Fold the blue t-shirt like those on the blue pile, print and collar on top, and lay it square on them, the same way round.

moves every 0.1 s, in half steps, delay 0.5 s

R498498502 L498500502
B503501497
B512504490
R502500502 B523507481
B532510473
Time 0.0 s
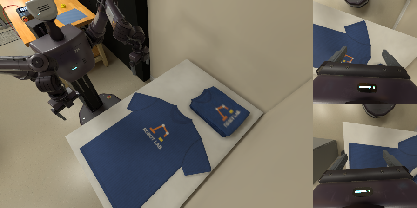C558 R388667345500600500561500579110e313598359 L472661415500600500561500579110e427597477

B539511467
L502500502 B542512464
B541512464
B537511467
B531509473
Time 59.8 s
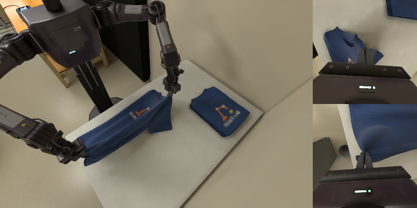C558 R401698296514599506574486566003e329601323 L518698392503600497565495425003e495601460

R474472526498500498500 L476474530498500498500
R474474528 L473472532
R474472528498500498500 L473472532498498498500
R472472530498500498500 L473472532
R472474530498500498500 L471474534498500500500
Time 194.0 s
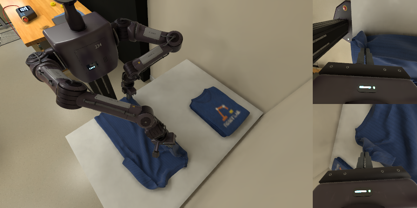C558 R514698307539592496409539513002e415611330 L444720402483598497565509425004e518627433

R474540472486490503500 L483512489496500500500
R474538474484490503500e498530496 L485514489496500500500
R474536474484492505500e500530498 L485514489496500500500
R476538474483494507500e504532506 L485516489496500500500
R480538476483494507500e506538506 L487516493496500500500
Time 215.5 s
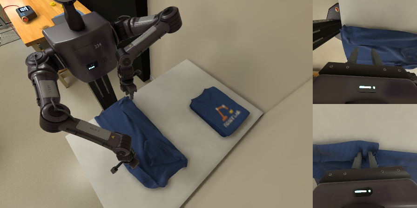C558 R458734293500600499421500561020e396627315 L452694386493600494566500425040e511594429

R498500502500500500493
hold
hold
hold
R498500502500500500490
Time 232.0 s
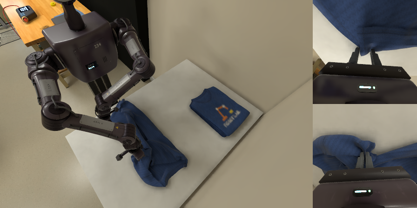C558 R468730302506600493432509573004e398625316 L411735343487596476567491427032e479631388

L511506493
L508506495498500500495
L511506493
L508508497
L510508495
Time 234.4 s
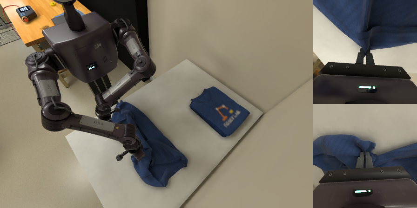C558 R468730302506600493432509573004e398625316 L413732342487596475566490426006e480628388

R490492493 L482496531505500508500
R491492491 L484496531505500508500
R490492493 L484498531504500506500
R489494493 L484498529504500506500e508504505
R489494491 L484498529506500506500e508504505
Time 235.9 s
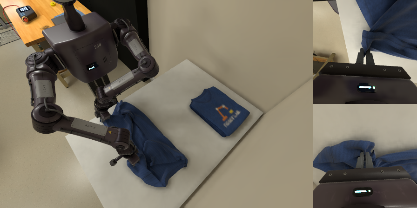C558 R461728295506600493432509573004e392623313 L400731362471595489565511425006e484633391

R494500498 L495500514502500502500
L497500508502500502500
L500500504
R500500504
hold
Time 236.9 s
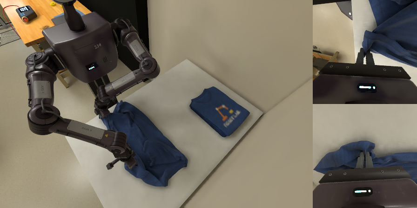C558 R458729292506600493432509573004e390624312 L397732368466594492565517426006e486636393

hold
hold
hold
hold
hold
hold
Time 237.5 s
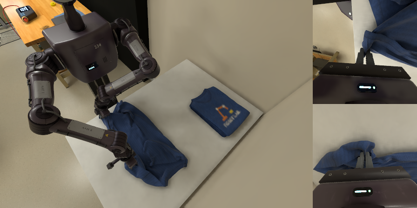C558 R458729292506600493432509573004e390624312 L397732368466594492565517426006e486636393

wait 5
R500502504 L500502504498500498500
R500506504 L502504504496500496500
R500510504 L502506504496500496500
R500512504 L502508504496500496500
R500512504 L500508504496500494500
R500508502500500500510 L500506504496500494510
R500504502 L495504510
R500502502500500500518 L491502513500500500520
R500500504 L489502515
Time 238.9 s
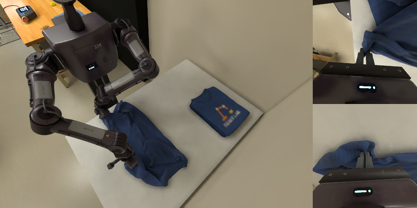C558 R458731292506600493432509573004e390625312 L397733368468594490565514426006e485636392

R500498504500500500526 L493500513500500500517e496498498
L493502511
R500500502500500500505 L495504510500500500510
L493502513
L495504510
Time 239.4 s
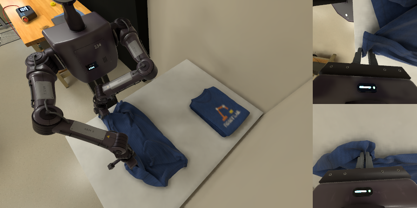C558 R458733292506600493432509573010e391626313 L396734370472595488566511425026e483637391

hold
R500496504 L495500508
R500488502 L497490508
R498482500 L497478508
R498474498 L502468504
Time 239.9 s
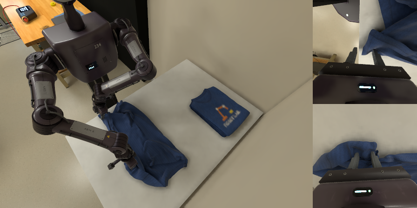C558 R458733292506600494432509573035e391626313 L394734372472595488566510425047e481637390

R498468498e504478498 L504460504
R500462498e502476500 L508454505
R500460498 L510452507
R498458496 L513452507
R498458498 L515452507500500498500e516464505
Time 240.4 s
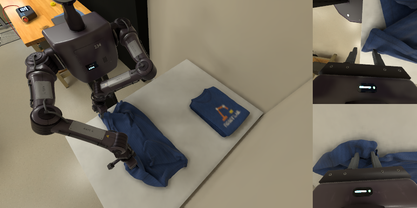C558 R458731292506600494432509573035e391625312 L394731373472595488566510425046e481636390

R498458498 L523448510500500496500
R498460496 L533446511500502494500
R500462496 L545448512500502494500
R500466498 L551450514502500494500
R500472500 L557452514502500494500
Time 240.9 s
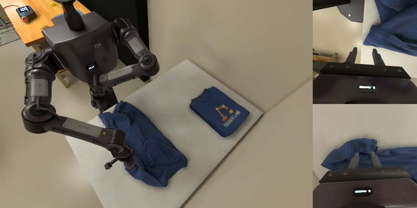C558 R458721291506600493432509573035e389619312 L396719374472595488566510425046e485630391

R500478500 L559456515500500494500
L561462515500500494500
R498496502 L561470513503500492500
L559476513503502492500e533470543
L557480511503502492500
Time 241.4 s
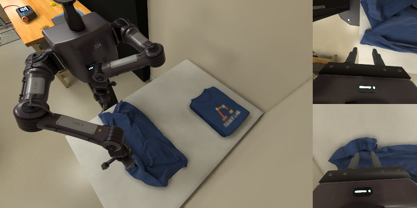C558 R458710289506600494432509573035e387614311 L408704377476597490566508425046e493618396

L557484511503500490500
L555486510503500490500
L553488510503500492500
L552490508503500492500
L548492508502500494500e511472535
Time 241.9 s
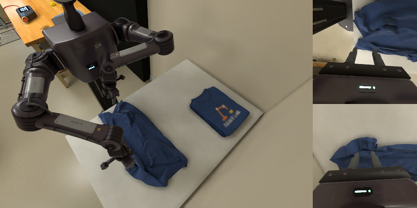C558 R458708289506600494432509573035e386612311 L425695380483598491565505425046e503610407

L542494507502500494500e506462531
L536496507e504476526
L528498504500500496500
L516500505
hold
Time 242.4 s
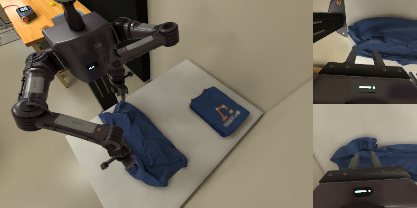C558 R458708289506600493432509573035e386612311 L440692382490599493566502425046e509605418

hold
hold
hold
R496502504 L490502499
R496504504500500500503 L480506498500500502500
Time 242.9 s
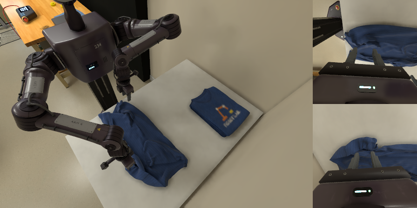C558 R458708289506600493432509573035e386613311 L448691383493600494566500425046e511599424

R494508504 L470508498498500504500
R492510503500500500506 L466512499
R490512503 L462516499498500504500
R490512505500500500503 L458518499498500506500
R490512505 L456520499498500506500
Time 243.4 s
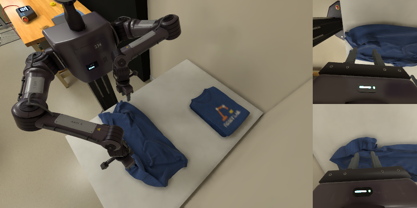C558 R458709289506600493432509573035e386613311 L446692382493600494566500425046e511600423

R490514505500500502503 L454524498498500504500
R488516505 L454526498498500506500
R488516505500500500503 L454528500498500506500
R488516505e500502500 L456530501498498506500
R490514505500500500503e502504500 L458532501498500506503e480524472
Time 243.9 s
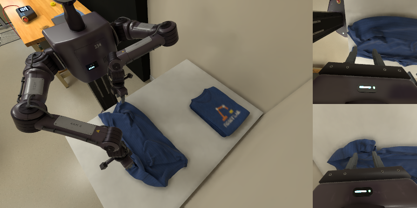C558 R456712289506600494432508573045e385614310 L436696381489599493566502425046e508603416

R490514505e502508500 L462532501496500506500
R490516505502500500503e498510498 L466532501496500506500
R490514505 L468534503498500506500
R492512503 L470534502498500506500
R492512503 L474530502
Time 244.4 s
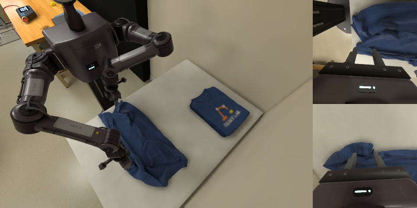C558 R453717290505600494432508573054e383616310 L424704381484598491566504425046e502610406

R492508503500500500503 L480526502498500504500
R494506504 L484524503
R496506506 L488518503498500502500
L492510503498500502500
hold
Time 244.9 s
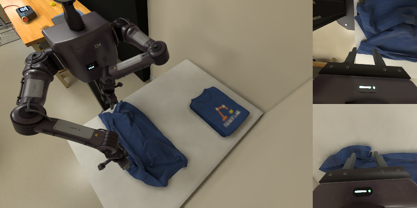C558 R450722290505600495432507573057e382617309 L415714380479597488566505425049e497618400

hold
hold
R500504502 L498504502498500500500
R500508504 L496512502498500498500
R498514504 L492520501496498498500
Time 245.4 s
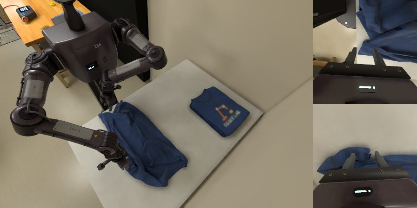C558 R449723291505600495432507573060e381619309 L411719380477597487565505425049e495624398

R498516504 L490524501496498498497
R500518504 L488528499496500496500
R502520504498500500500 L488530499494500496500
R500522506 L488532501494498496500e477514484
R498522506 L490532501494498496500e477514486
R500520504 L490528499494500496496e485520491
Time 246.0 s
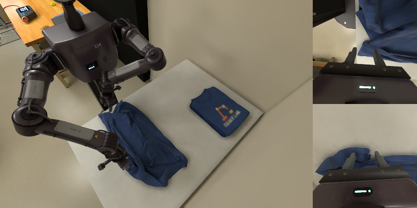C558 R449725291505600495432507573060e381620309 L410722380478597485566503425049e493626396

R500518504 L490524499496500496500e485520493
R500514506 L492520501e486514495
R500508504 L494516502496500498500
R500504504
R500502504500500500494
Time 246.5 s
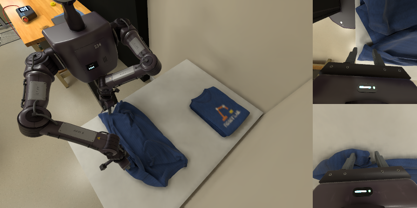C558 R449732291505600494432507573060e383623309 L407730380482597481567497426046e487631392

R502502500
R504500498498500500488 L498504502502500502500
R504500496498500498500
R504500496498500498491
R502500496
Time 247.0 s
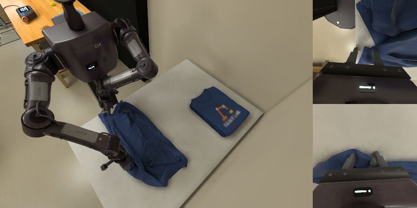C558 R449735292505600494432508573060e384625310 L405735379485596478567493426043e483635390

R502500496498500500493 L498504502502500502493
R504500496498500498500 L500504500
R502500498498500498494 L502504498500500500487
R504500496496500498500 L502504496
R504500496496500498494 L504504494498500500482
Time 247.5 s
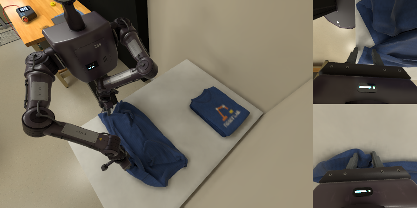C558 R450735291506600493432509573042e384626310 L405735379485596478567493426043e483635390

R504500496 L504504498498500500500
R504500496498500498494 L504504498500498498494
R504500496 L504504496500498498500
R502502496498500500494 L504504498498500500494
R504500494 L506504496
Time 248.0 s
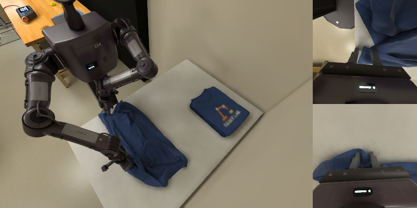C558 R451735290508599491432512573030e384626310 L406735378486596477567492426030e483635390

R504502496500500502495 L506504498500500500495
R504502494 L506506494
R504502496500500500500 L506506496502500500495
R506504494 L508506495
R506504494 L506506494
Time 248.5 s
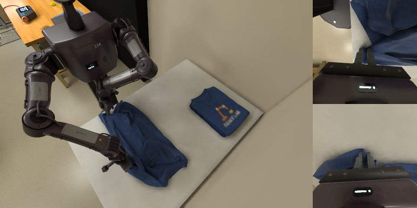C558 R452735288509599489433514572012e384626310 L407735377488596475567489427013e483635390

hold
hold
hold
hold
hold
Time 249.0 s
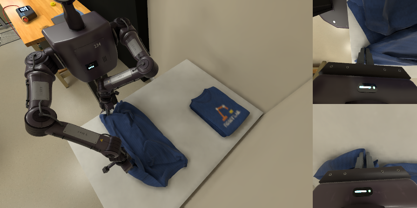C558 R453735287509599490432514572008e386627311 L408735376487596475567490427004e484634391

R502496496 L506504496500500500500
R504488496498502500500 L504502496
R504482498500504500500 L502498498502500502500
R504474502500504498500 L500494502502502502500
R502468502500504498500 L500490504502502502500
R502464502500504500500 L498488506502502502500
R506464502500506500500 L496488506502502502500
